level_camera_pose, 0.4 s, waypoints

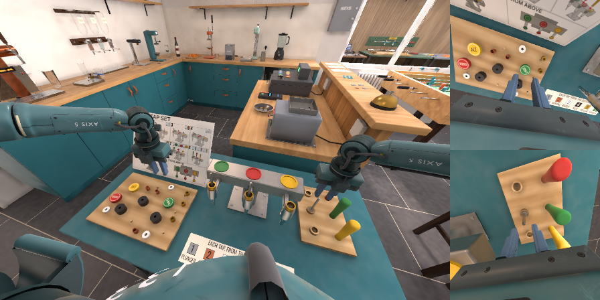R 343 455 299, 0 100 0, 96 0 -29, 29. L -236 412 371, 0 100 -1, 98 -1 -22, 28. Base. Head 11 40. Camera 591, 0 64 77, 100 0 0
R586614325500600500596500471029 L441603343500600499598499478028 B500500500 E500500

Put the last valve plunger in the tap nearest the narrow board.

R585625326500600500596500471029
